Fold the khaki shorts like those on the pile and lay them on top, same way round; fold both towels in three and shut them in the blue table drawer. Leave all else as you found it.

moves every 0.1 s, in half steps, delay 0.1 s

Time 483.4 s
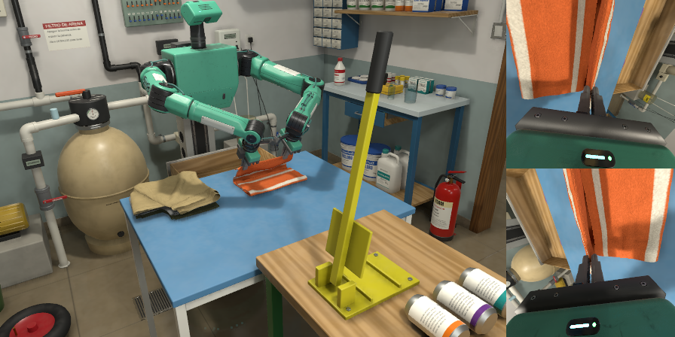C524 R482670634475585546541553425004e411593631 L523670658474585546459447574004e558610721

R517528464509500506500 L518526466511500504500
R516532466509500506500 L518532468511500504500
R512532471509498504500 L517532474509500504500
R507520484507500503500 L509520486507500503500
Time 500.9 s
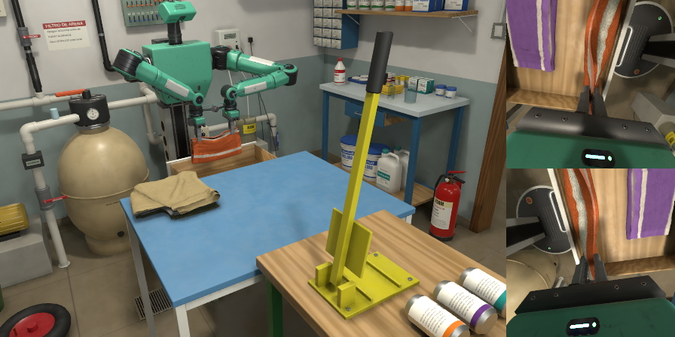C524 R419676735498600503548504412013e364568684 L459676757498600503452496588007e538612805

R493550507 L495550507502500500500
R497534505 L497534505
R498516502 L498516502
Re504498501
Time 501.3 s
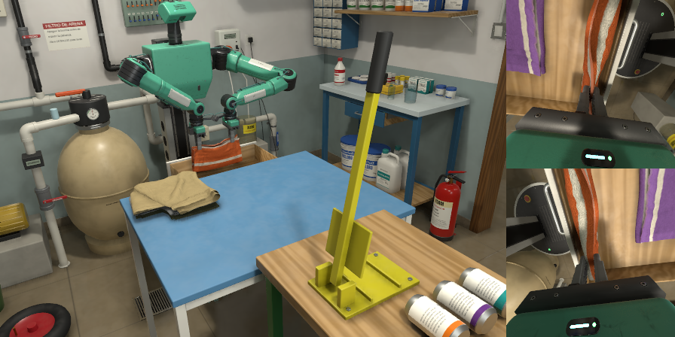C524 R419685737497600505548505413013e366574683 L459685758498600505452495588007e537616805

L498498500
hold
hold
hold
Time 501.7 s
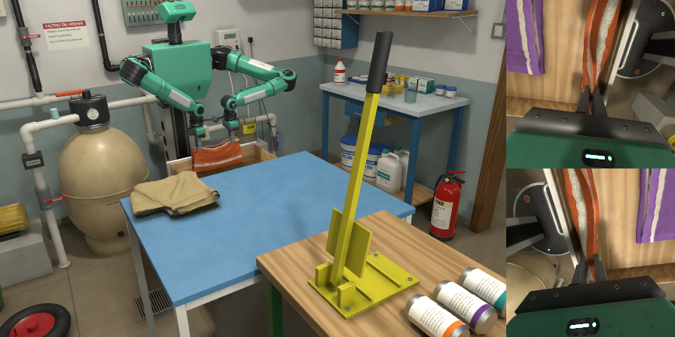C524 R419686737497600505548505413013e366574684 L459686759498600505452495588007e537616806

hold
hold
hold
hold
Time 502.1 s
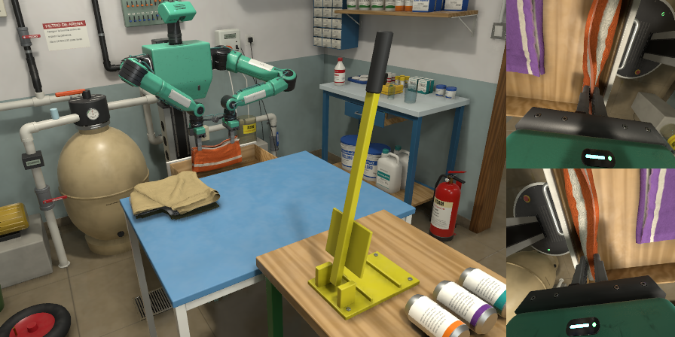C524 R419686737497600505548505413013e366574684 L459686758498600505452495588007e537616806

hold
hold
hold
hold
